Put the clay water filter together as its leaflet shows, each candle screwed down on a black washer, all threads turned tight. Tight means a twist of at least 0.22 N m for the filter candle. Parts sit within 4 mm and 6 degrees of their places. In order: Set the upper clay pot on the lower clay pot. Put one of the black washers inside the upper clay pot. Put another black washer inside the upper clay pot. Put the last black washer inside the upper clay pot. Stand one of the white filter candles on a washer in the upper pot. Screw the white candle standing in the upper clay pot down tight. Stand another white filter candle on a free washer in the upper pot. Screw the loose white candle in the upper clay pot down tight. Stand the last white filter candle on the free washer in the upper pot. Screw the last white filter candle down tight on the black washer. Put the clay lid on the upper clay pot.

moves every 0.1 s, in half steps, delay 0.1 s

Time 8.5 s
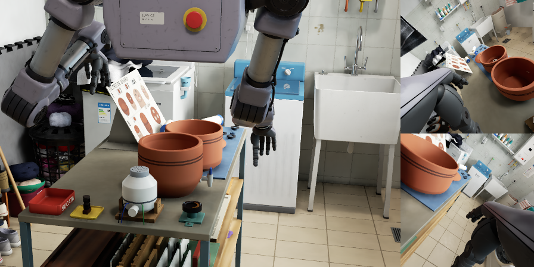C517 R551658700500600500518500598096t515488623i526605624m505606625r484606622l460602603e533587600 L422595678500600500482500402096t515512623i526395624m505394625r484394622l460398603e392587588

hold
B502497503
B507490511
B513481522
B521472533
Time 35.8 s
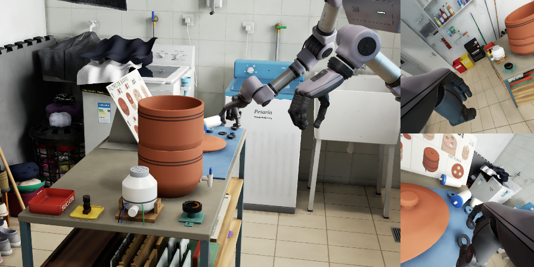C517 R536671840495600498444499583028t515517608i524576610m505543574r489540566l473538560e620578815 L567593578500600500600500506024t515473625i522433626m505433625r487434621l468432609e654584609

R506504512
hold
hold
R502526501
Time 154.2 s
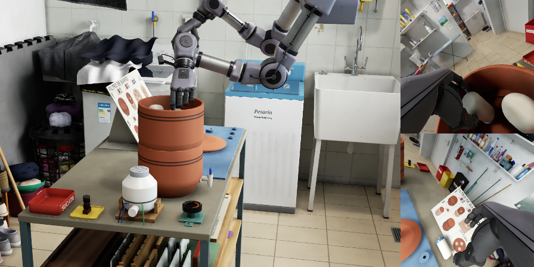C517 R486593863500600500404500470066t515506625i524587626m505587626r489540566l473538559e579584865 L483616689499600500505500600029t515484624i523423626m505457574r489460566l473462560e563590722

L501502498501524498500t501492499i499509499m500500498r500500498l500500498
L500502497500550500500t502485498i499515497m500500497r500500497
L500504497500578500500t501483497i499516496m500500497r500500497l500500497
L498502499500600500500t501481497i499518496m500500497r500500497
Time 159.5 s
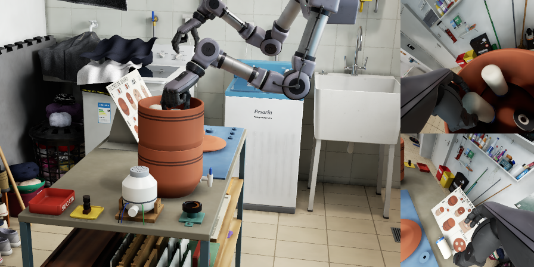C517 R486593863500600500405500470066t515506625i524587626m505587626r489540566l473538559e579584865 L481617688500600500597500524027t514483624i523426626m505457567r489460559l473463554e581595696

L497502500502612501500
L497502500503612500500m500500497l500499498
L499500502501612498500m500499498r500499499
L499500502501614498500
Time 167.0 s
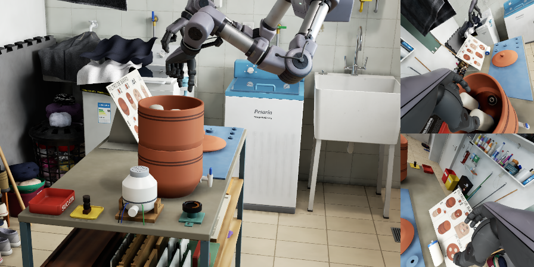C517 R470593869500600500410500457066t515506625i524587626m505587626r489540566l473538559e559584886 L490596695500600500558500419036t515489624i524419626m505457574r489460566l473463560e577576689

B512434555
B512435554
B512437553
B512438552
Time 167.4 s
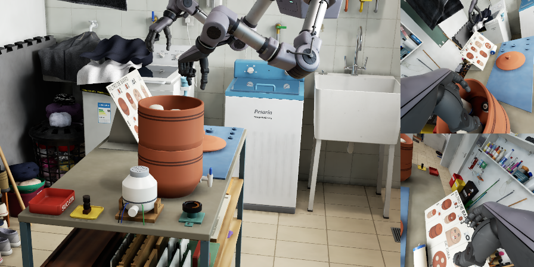C517 R451593872500600500418500443066t515506625i524587626m505587626r489540566l473538559e536584904 L499596704500600500571500429036t515489624i524419626m505457574r489460566l473463560e586576712

B511443547
B509450541
B507459534
B505470525
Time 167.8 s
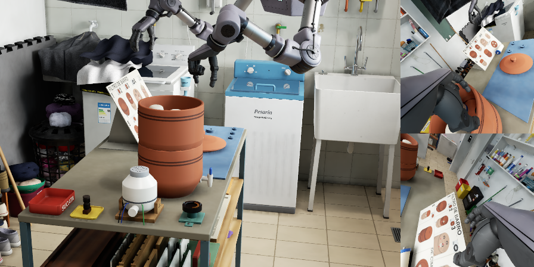C517 R435593873500600500426500432066t515506625i524587626m505587626r489540566l473538559e516584915 L504596713499600500580501439036t515489624i524419626m505457574r489460566l473463560e590577731

B503481516
B501491507
hold
hold
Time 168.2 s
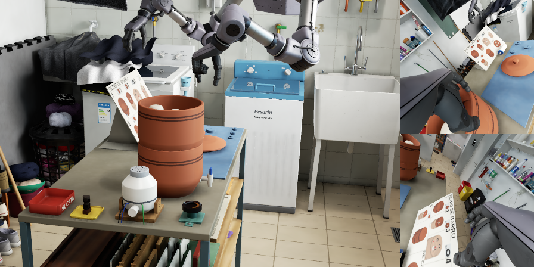C517 R430593873500600500429500429066t515506625i524587626m505587626r489540566l473538559e511584918 L506596716500600500582500443036t515489624i524419626m505457574r489460566l473463560e590577736

hold
hold
R507522495500480503500
R517546488499460504500
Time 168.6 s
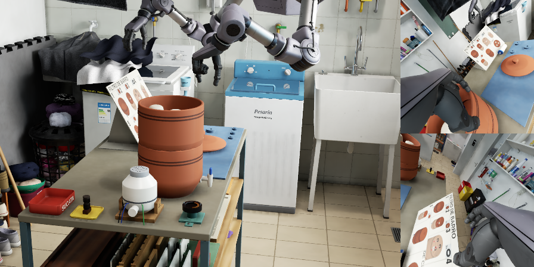C517 R430593873500600500430500428066t515506625i524587626m505587626r489540566l473538559e512584918 L506596716500600500582500443036t515489624i524419626m505457574r489460566l473463560e590576736

R527570485499444507500
R532584482501432508500
R536590483503430510500
R539592482503430510500
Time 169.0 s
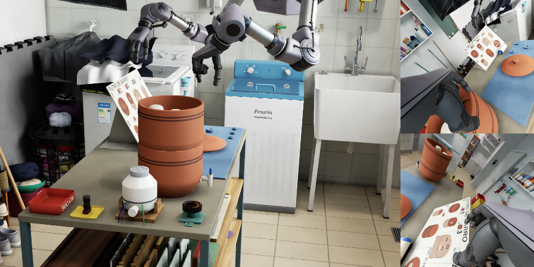C517 R436609869495600500468498405066t515506625i524587626m505587626r489540566l473538559e517586919 L506596716500600500582500443036t515489624i524419626m505457574r489460566l473463560e590577736

R541594484504430508500
R542592485505430507500
R543590488508430506500
R545590487509428507500
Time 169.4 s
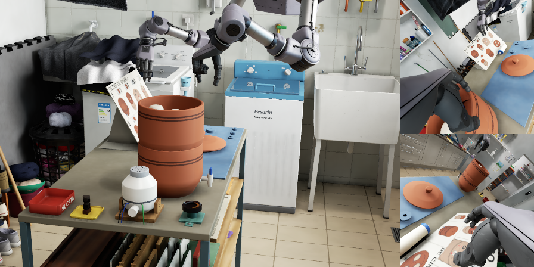C517 R444626866490599498513500401066t515506625i524587626m505587626r489540566l473538559e519589913 L506596716500600500582500443036t515489624i524419626m505457574r489460566l473463560e590577736

R547590489509428507500
R549588493511428506500
R549584495512428504500
R548580494512428504500
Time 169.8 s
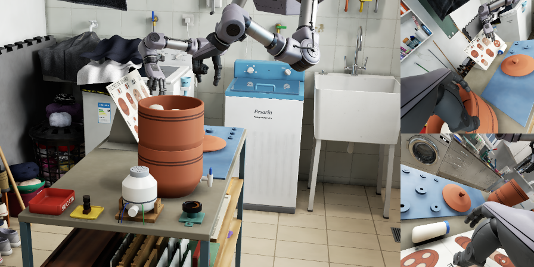C517 R455648864486599499566508425066t515506625i524587626m505587626r489540566l473538559e521592897 L506596716500600500582500443036t515489624i524419626m505457574r489460566l473463560e590577736

R549576495513428505500
R547568499515430504500
R540558501513438503500
R530544501510452503500
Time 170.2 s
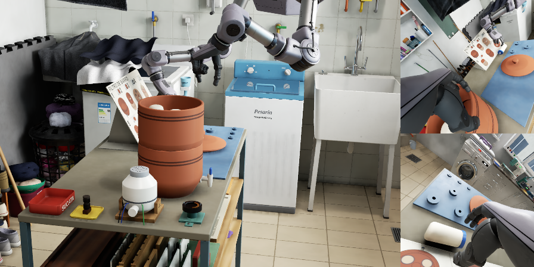C517 R466664863484599499594515469066t515506625i524587626m505587626r489540566l473538559e524592884 L506596716500600500582500443036t515489624i524419626m505457574r489460566l473463560e590577736

R518524504506470502500
R507508501
hold
hold
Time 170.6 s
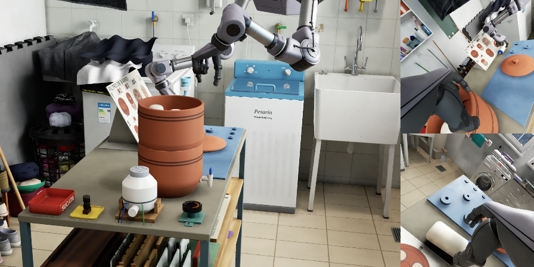C517 R469668864483598499598517487066t515506625i524587626m505587626r489540566l473538559e525592881 L506596716500600500582500443036t515489624i524419626m505457574r489460566l473463560e590577736

R494522501502502501500
R489542501
R486546502
R489542501t500501500i500499500m500498500
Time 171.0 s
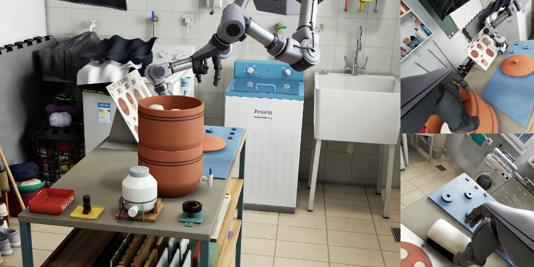C517 R467674864482598500598517487066t515506625i524587626m505587626r489540566l473538559e520590879 L506596716500600500582500443036t515489624i524419626m505457574r489460566l473463560e590577736

R494532501t500504500i500495500m500495500
R497522500t500508500i499492500m500492500
R497512500t500510500i499490500m500490500
R498504499t500511500i499490500m500489500
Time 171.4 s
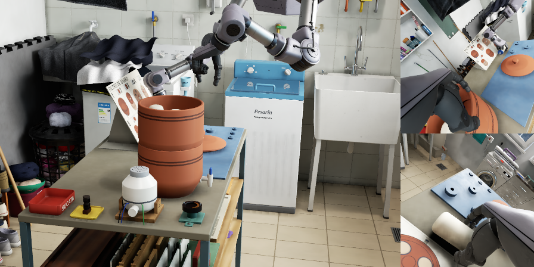C517 R466680864482598500598517487058t515510625i524583626m505583626r489540566l473538559e516588877 L506596716500600500582500443036t515489624i524419626m505457574r489460566l473463560e590577736

Rt500510500i499489500
Rt500504499i500497499m500497498
Rt501520496i499492498m500491497r500500498l500500498
Rt503535490i499486496m500485494r500500497
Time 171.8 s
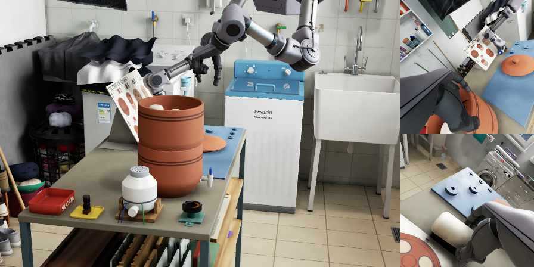C517 R466681864482598500597518487046t515515625i523575626m505575626r489540566l473538559e515587877 L506596716500600500582500443036t515489624i524419626m505457574r489460566l473463560e590577736

Rt503538488i499483496m500482494r500500497l500500497
Rt504539487i498480495m500479493r500500497
Rr500500497l500500498
Rr500500497l500500498
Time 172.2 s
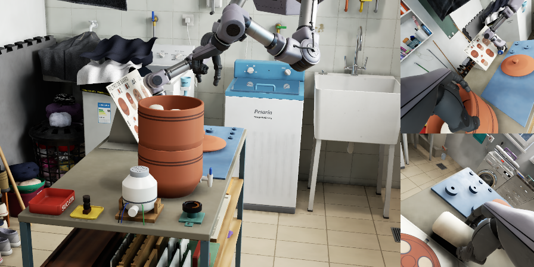C517 R466681864482598500598518487043t515518624i523575625m505575625r489540562l473538556e515587877 L506596716500600500582500443036t515489624i524419626m505457574r489460566l473463560e590577736

Rr500500497l500500498
hold
Rr500501498l500501498
hold
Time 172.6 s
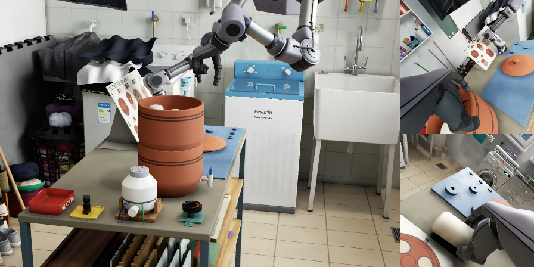C517 R466681864482598500598518487043t515518624i523575625m505575625r489540558l473538554e515587877 L506596716500600500582500443036t515489624i524419626m505457574r489460566l473463560e590577736

R503488500500502500500 L491498508502502501500t499503500i500497500
R506468499498506499500r500501498l500501499 L476494524502506504500
R502446491491520495500 L462490539503508505500t500503500
R490428477479544491500 L454488545505510507500t500501500
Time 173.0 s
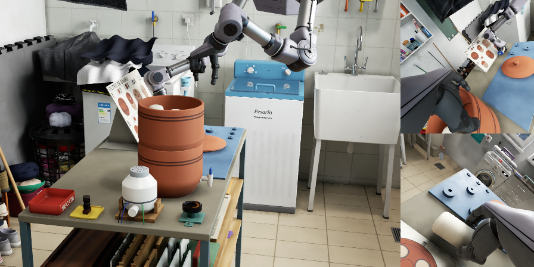C517 R467674863483599499597516479043t515518624i523575625m505575625r488542556l472539552e520590880 L502595720497600502580503440040t515491624i524416626m505457574r489460566l473463560e585578739

R475420460473562486500r500501500l500501499 L450488547504510508500
R465422444469568481500 L449490549504508508500
R460428431470568477500 L450492547505508507500
R458430424471568472500 L449490549503508505500
